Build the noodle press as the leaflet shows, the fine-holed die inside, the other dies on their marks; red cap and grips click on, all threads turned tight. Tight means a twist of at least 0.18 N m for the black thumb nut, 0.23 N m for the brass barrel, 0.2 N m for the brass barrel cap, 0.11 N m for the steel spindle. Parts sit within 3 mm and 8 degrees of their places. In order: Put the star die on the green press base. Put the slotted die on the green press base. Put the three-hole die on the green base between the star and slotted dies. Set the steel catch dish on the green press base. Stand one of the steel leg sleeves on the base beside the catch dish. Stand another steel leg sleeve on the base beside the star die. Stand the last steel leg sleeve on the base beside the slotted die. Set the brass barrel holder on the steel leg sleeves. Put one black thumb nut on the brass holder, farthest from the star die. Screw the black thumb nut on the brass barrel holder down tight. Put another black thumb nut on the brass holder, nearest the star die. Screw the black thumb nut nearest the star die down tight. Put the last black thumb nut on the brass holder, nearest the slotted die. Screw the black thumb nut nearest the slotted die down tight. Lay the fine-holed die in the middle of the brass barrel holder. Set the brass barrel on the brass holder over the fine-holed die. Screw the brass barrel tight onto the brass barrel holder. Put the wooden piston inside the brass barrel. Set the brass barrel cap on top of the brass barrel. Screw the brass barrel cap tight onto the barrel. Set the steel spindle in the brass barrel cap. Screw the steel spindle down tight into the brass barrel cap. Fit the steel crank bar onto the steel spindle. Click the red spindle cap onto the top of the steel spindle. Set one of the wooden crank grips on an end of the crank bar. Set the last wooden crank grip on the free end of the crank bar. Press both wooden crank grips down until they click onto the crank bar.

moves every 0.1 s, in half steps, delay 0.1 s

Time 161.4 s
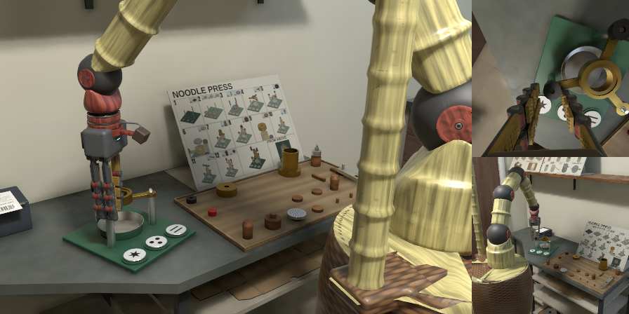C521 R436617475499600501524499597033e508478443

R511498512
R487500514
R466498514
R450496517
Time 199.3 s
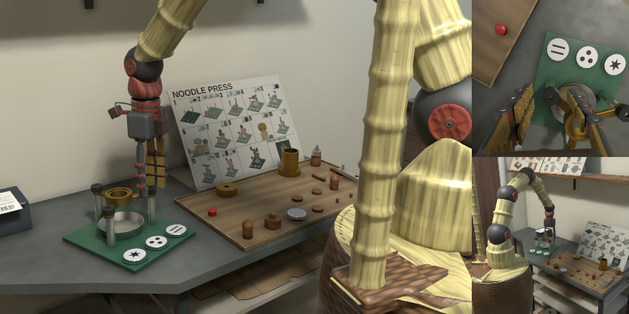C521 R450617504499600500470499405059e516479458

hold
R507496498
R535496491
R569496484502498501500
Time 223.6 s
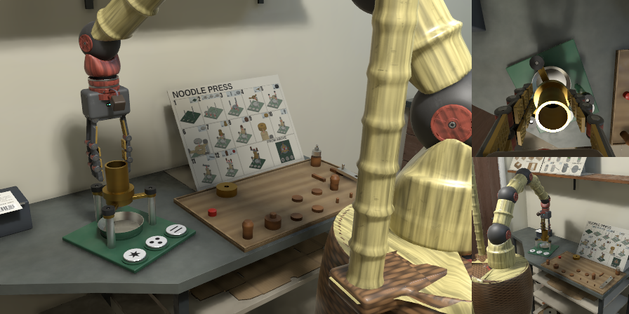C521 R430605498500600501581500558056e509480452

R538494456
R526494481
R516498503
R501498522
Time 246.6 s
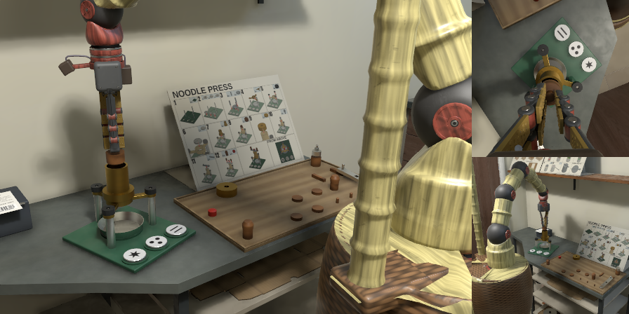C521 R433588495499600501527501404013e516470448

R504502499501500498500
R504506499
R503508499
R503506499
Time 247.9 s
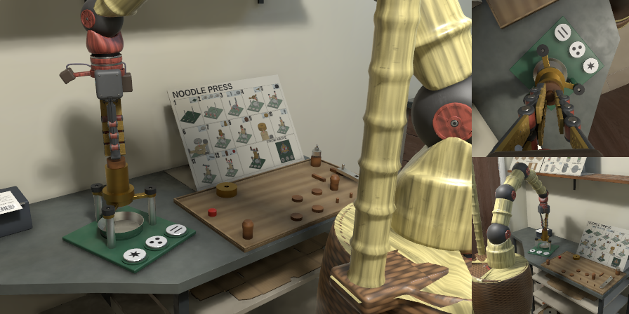C521 R433593495500600501527501404013e514473449

R503512499
hold
hold
hold
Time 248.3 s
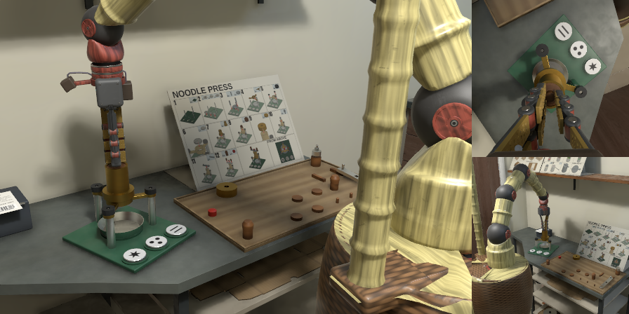C521 R433597495500600501527501404013e513474450

hold
R504498499500500500540
R504498499500500500540
R503496499500500500540
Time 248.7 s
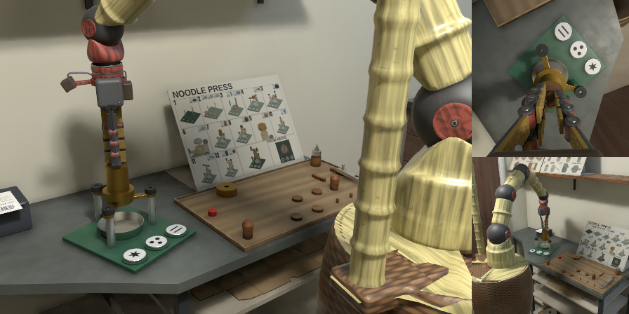C521 R434597495500600501527501404013e513474450

R503496499500500500540
R503496499500500500540
R504496499500500500540
R503496499502500501540
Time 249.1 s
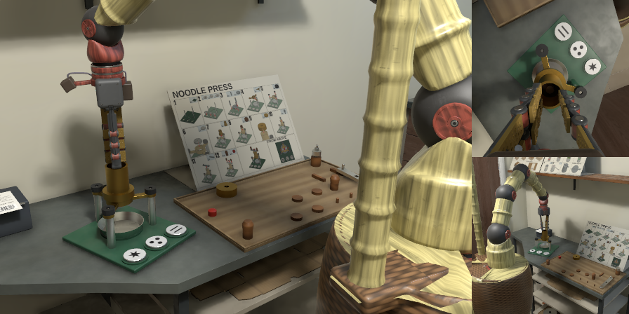C521 R434597495500600501527501404031e513474450

R503496499502500501540
R503496497500500500532
hold
hold
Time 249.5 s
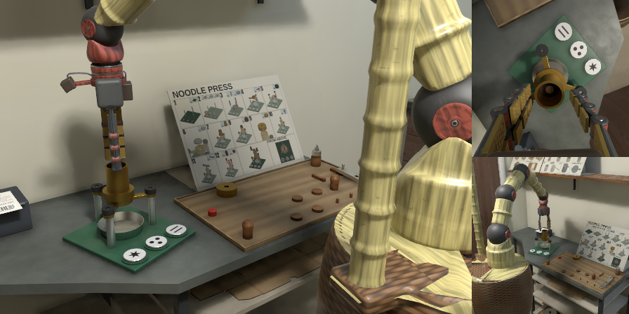C521 R434597495500600501527501404067e513474450

hold
R504492501500498500500
R507480505500488500500
R515470512500476500500
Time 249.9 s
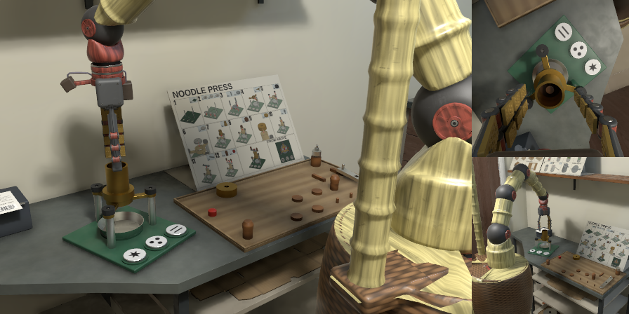C521 R434596495501600501528501404076e513474450

R538478530500460500500
R562498553499444502500
R581522572497430501500
R591534580498422499500
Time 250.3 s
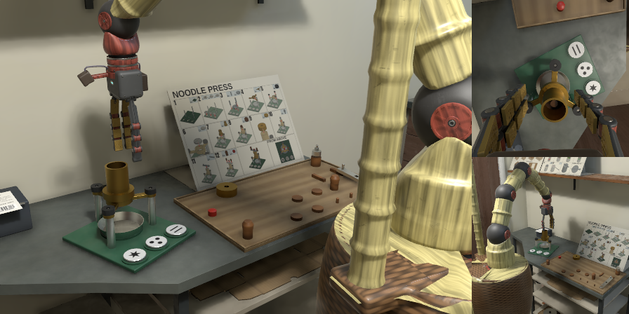C521 R442594503500600501557501418076e518471452

R594544583500418500500
R592544583500416500500
R593544581500416500500
R593544581501416498500
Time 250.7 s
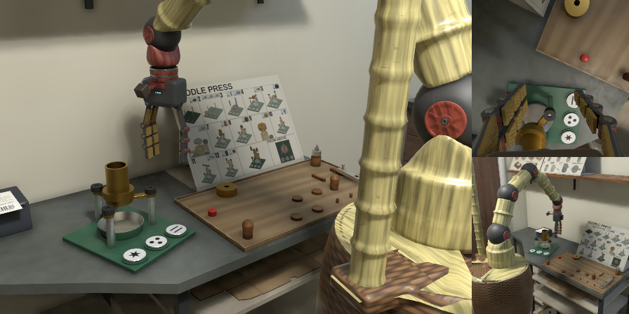C521 R461604520499600500593501463076e524473461

R593544581503418499500
R591544580502418501500
R584540576502424501500
R576538567500430500500
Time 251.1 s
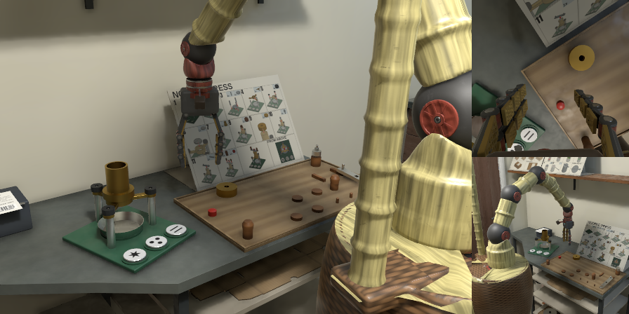C521 R479614537499600500598501520076e531477472

R563532556503440499500
R552528545503452499500
R534524529503468499500
R522522516502482501500
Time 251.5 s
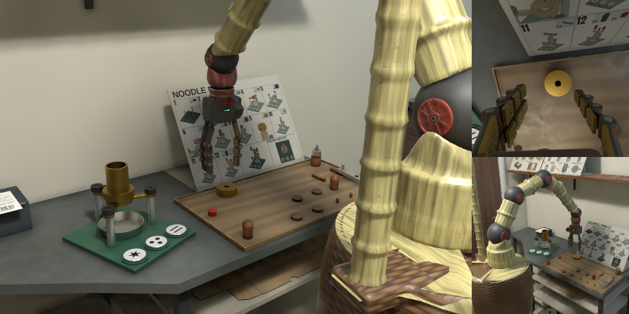C521 R492621549500600500583500556076e535482481

R509512505
hold
R503496499
hold
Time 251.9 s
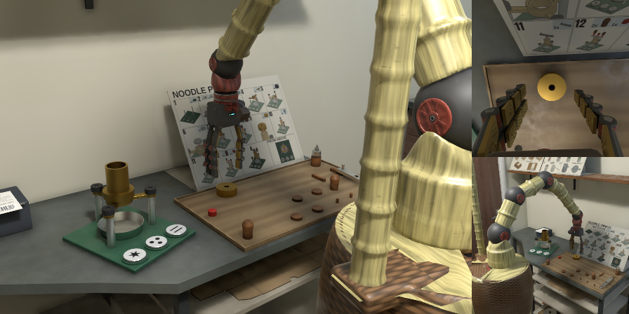C521 R493624550499600501580500560076e536484483

hold
hold
R504518499
R506542500
R507556498498500499500
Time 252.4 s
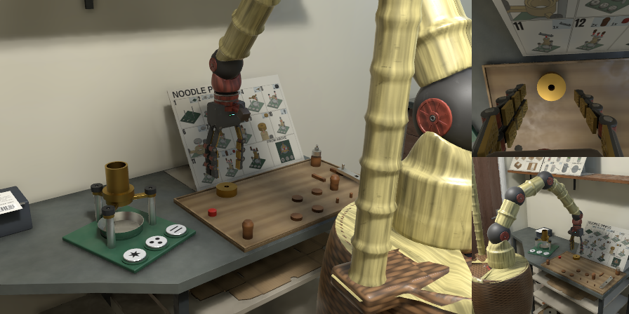C521 R493625550499600501580500560076e536485483

R504550499
R504536499
R503522499
R503508499
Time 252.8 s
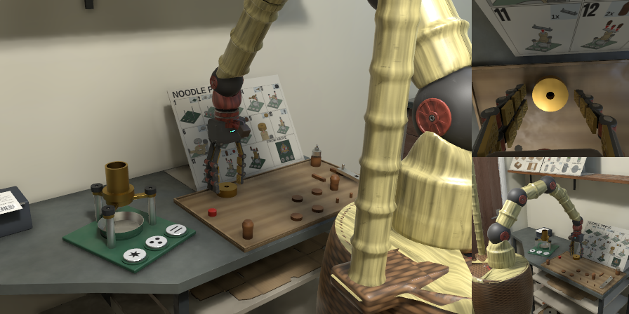C521 R494636550500600500580500560076e534492487

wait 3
R503496499500500500460
R503496499500500500460
R503496499500500500460
hold
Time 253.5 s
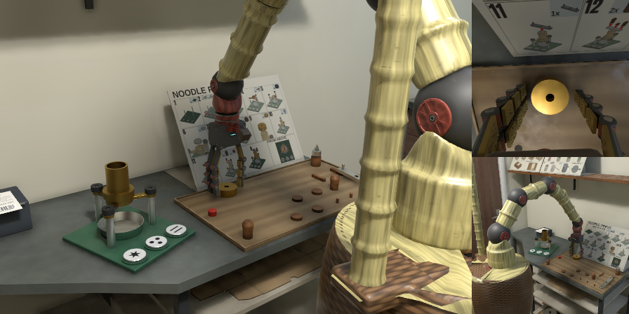C521 R494637550500600500580500560076e533493488

hold
R503498499500500500460
R503498499500500500460
R503496499500500500460
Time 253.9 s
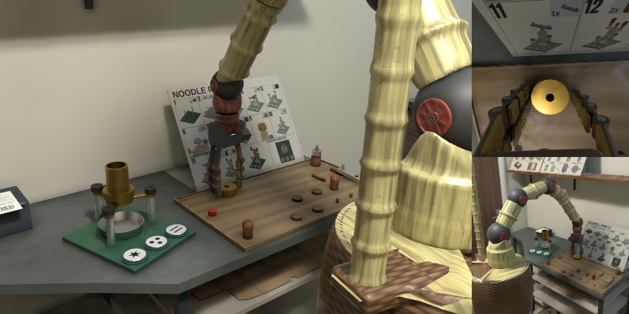C521 R494637550500600500580500560061e533493488

R503496499502500501490
R503496499502500501490
R503496499500500500490
hold
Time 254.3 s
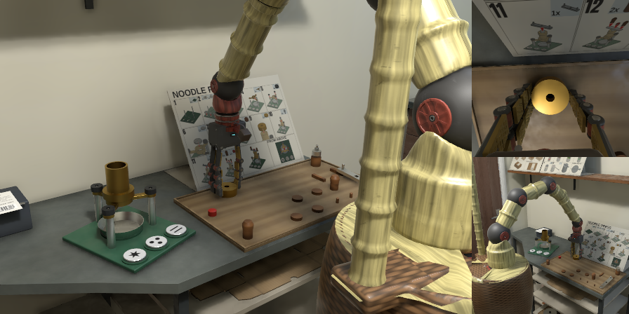C521 R494637550500600501580500560056e533492487

hold
hold
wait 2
R490478480500476500500
R475458455500450500500
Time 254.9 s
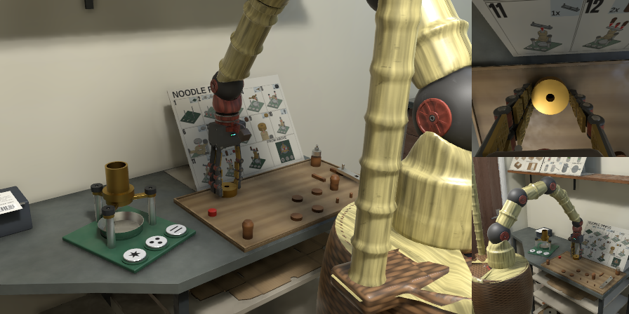C521 R494637550500600500580500560056e533493488

R460434433500424500500
R453422420500412500500
R450418417498404499500
R450420419498402499500
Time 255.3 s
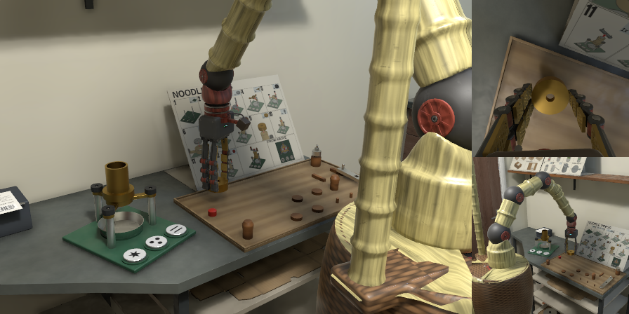C521 R486627538500600501544499590056e531483478

R447422420497402501500
R445422420497402501500
R443424419498402499500
R439424420498402499500
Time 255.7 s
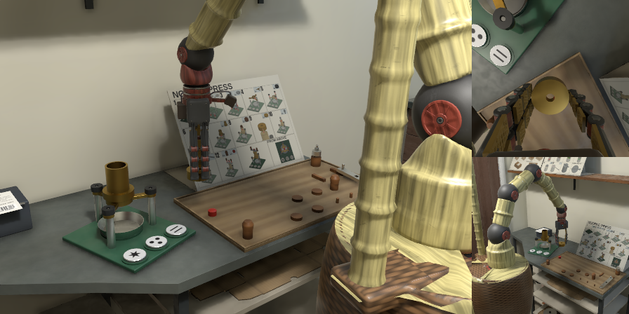C521 R475612521500600501476499597056e530473464

R434426422498402499500
R431428425499404502500
R427434430499406502500
R419442440499408502500
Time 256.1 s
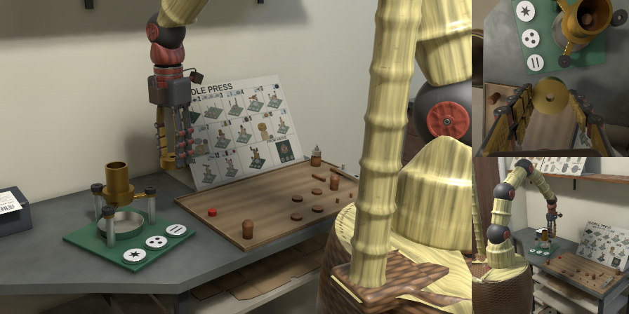C521 R462598505501600501419500559056e528466453

R415462458497414501500
R413484476497424501500
R419496489499434502500
R432502494499444502500
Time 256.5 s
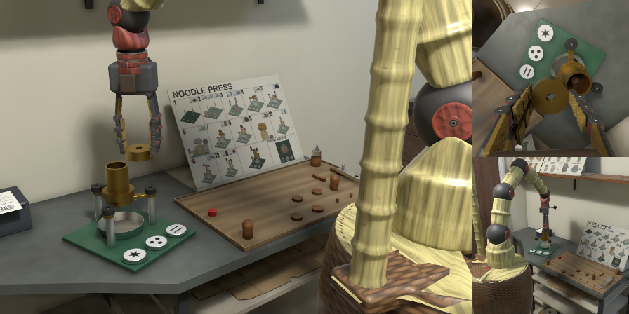C521 R444590496500600501400500502056e521467448

R458506494499464502500
R480510495499482502500
R496504499501494503500
R503498499
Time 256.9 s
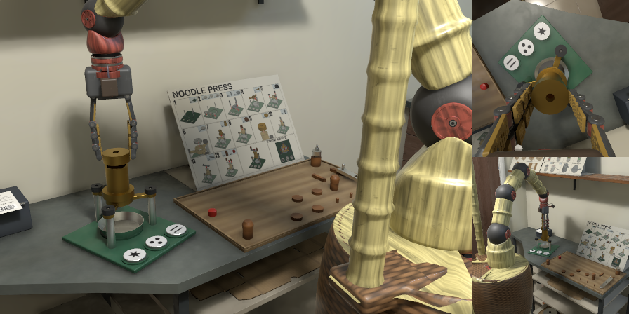C521 R433593495500600500403500474056e515472449

hold
R503496499
hold
hold
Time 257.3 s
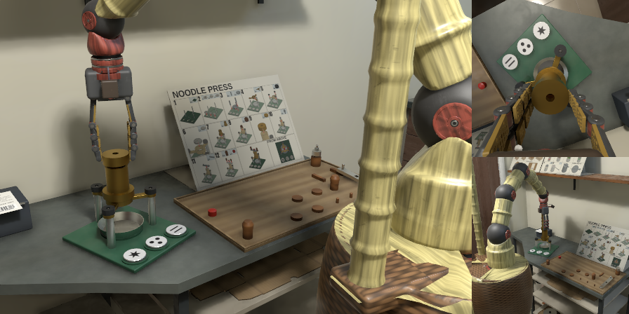C521 R433593495499600501404500473056e514473449

R504498501
R504502501501500503500
R504504501
R503504499
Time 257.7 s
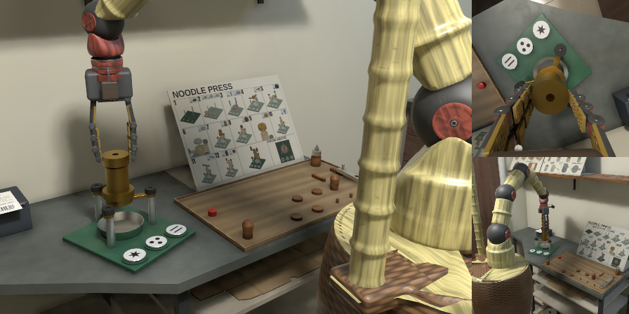C521 R433594495499600501404499473056e514473449

R503506499
R503508499
hold
hold
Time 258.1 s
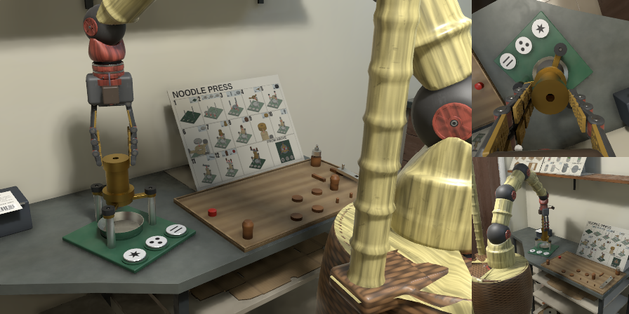C521 R433596495499600501404499473056e514474450

R503498499500544500500
R503498499500588500500
R504498499499610502500
R503498499499612502500
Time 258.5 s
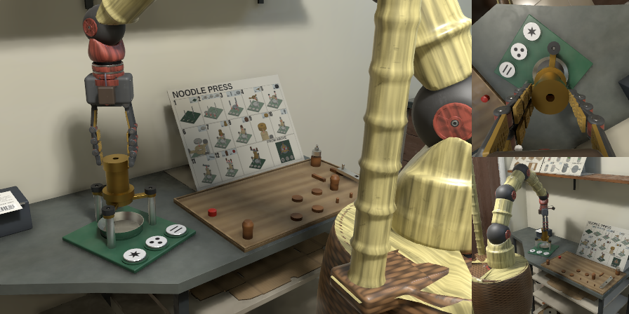C521 R433596495499600501400499503056e513474450

R503498499502612501500
R503498499502612501500
R503498499501612503500
R503498499501614503500
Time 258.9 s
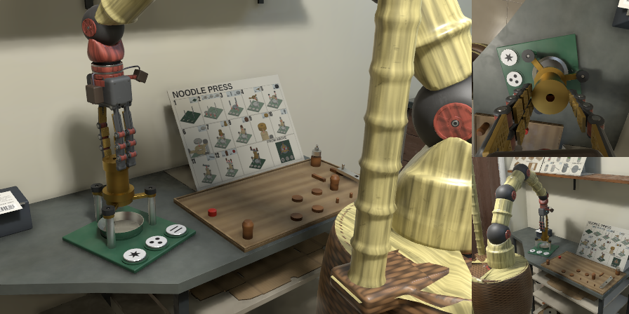C521 R434597495500600502432499573056e513474450

R503498499501614503500
R503498499501612503500
R503498499502612501500
R503498499502612501500
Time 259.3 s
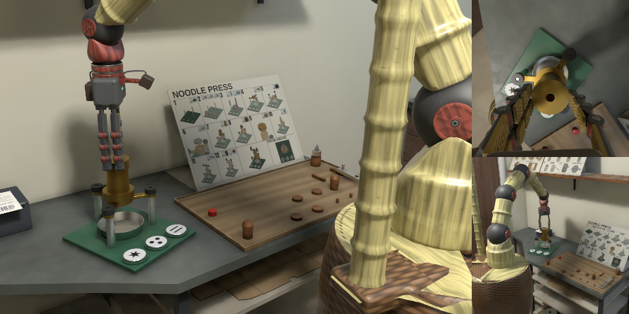C521 R434597495500600501505499600056e513474450

R501498498502612501500
R501498498502604501500
R503498499502568501500
R503498499502528501500
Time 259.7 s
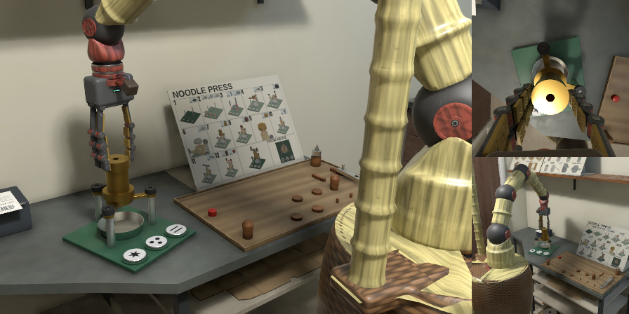C521 R434597495500600500574500568056e513475450

hold
hold
R502498501503500499510
R502498501503500499507
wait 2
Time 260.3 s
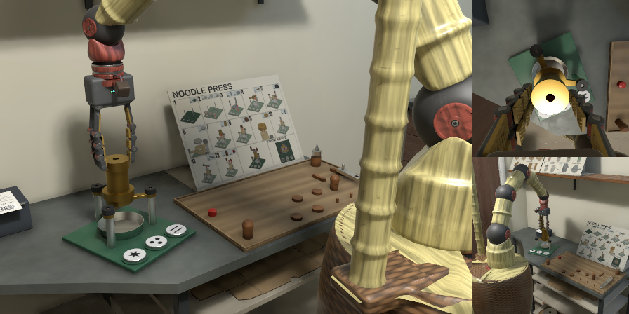C521 R434597495500600500582500558056e513475450

hold
hold
R506496494500498500500
R521498476
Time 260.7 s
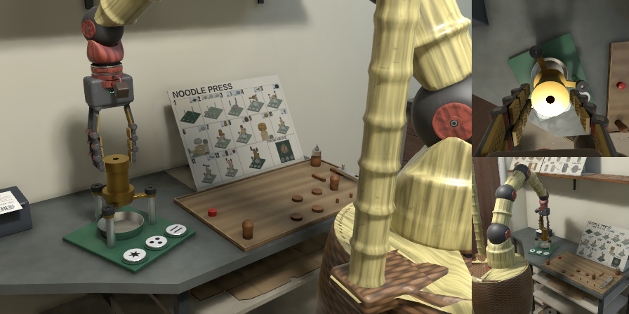C521 R433597495500600501582499558063e513475450

R532500462
R528498474
R513496498
R493498525
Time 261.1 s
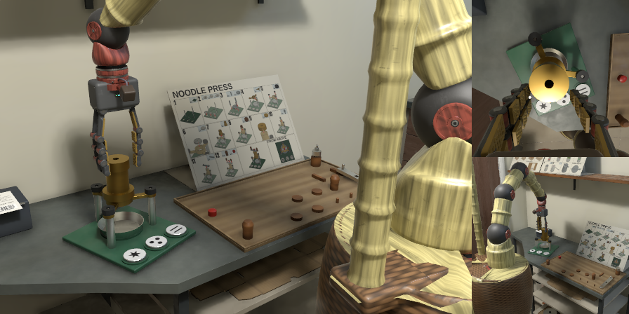C521 R438597490500600501581499558063e516471447

R477498543
R470498551
R472498545
R479496518
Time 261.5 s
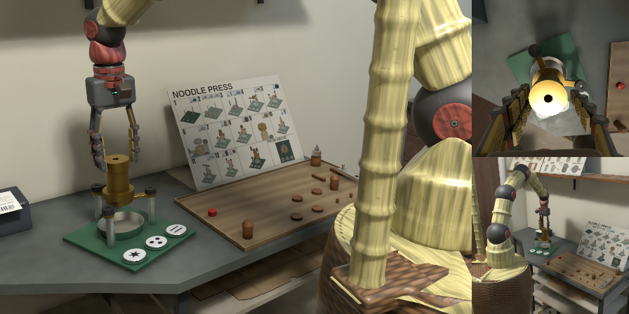C521 R433598497500600500581500559064e513475451

R489496488
R512494458
R534494444
R540494450
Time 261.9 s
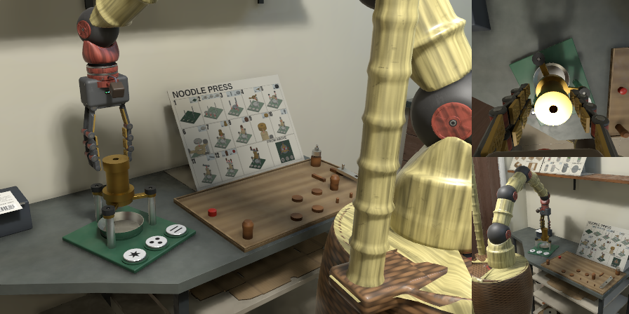C521 R431598497501600500581499558065e511476451

R534494469
R521498495
R511500512
R492498529
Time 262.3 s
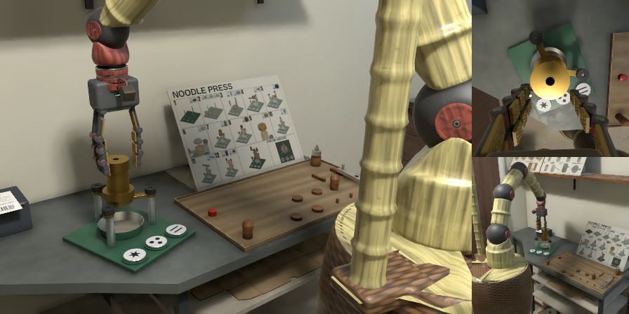C521 R437597490500600501581499558063e516472447

R480496540
R473496548
R472496543
R478496520
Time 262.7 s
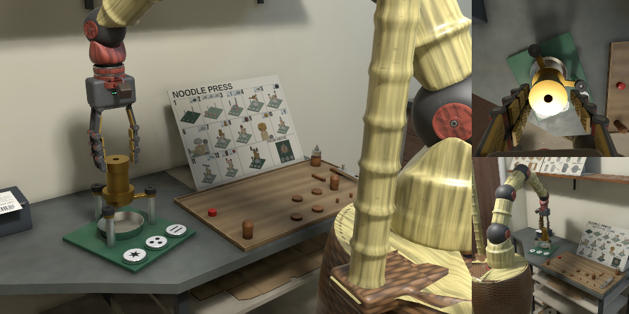C521 R433598497500600500581500559064e513476451

R489494488
R513494456
R535494442
R540494450
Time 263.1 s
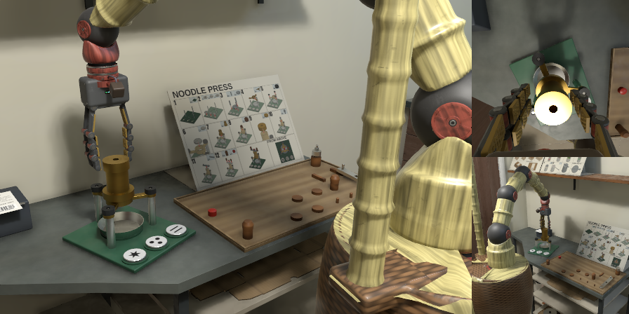C521 R431598497501600500581499558065e511476451

R534494469
R521498495
R511500512
R492498529
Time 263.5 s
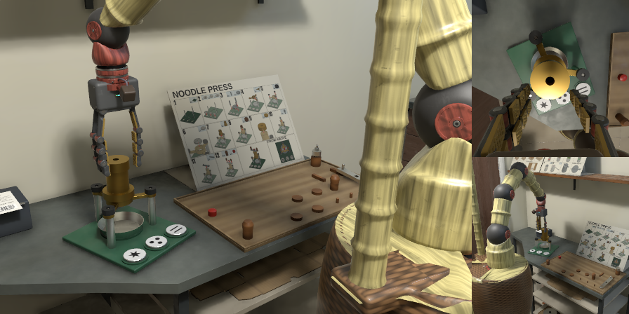C521 R438598489500600501581499558063e516472447

R478496539
R473496548
R472496545
R478494520
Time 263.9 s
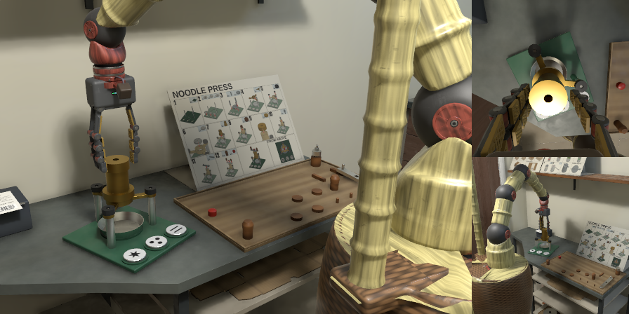C521 R434598495500600500581500559064e513476451

R489494488
R513494456
R535494442
R541496449
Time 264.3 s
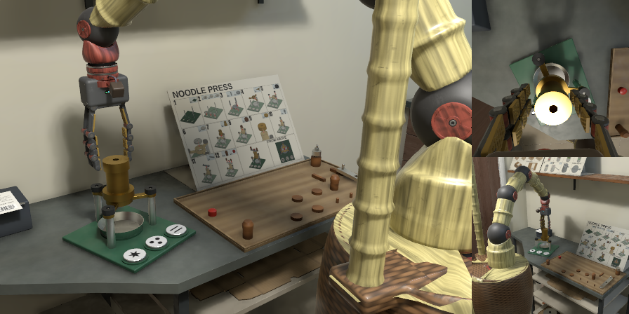C521 R431598497501600500581499558065e511476451

R534496469
R521498495
R511500512
R492496529
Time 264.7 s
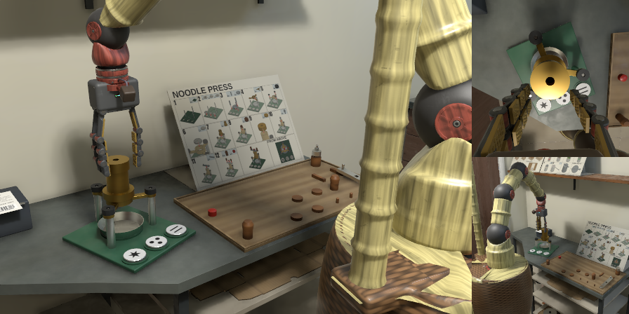C521 R437598490500600501581499558063e516472447

R480494540
R473496548
R472496545
R478496520
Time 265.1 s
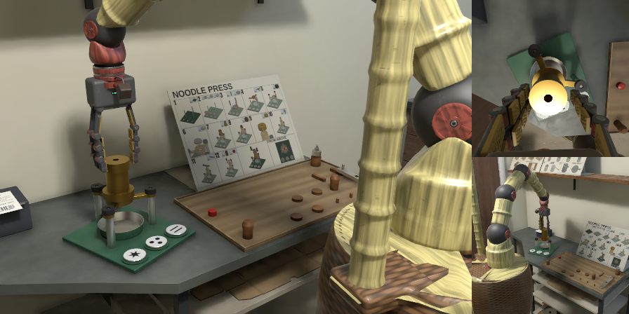C521 R433598497500600500581500559064e513476451

R489496488
R513494456
R535492442
R541494449
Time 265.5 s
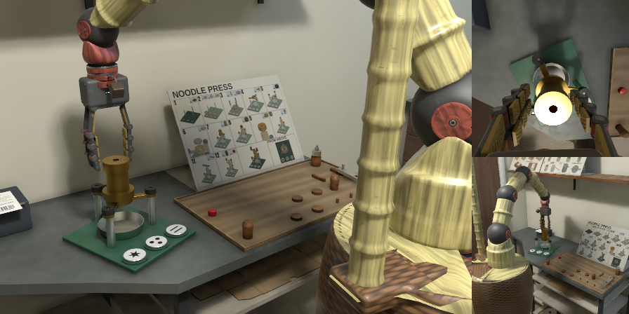C521 R431598497501600500581499558064e511476451

R534494469
R521498495
R511500512
R492498529
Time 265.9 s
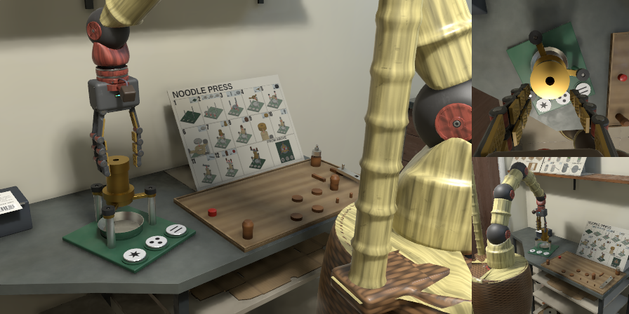C521 R438598490500600501581499558063e516472447

R480496540
R473496548
R472496543
R478494520
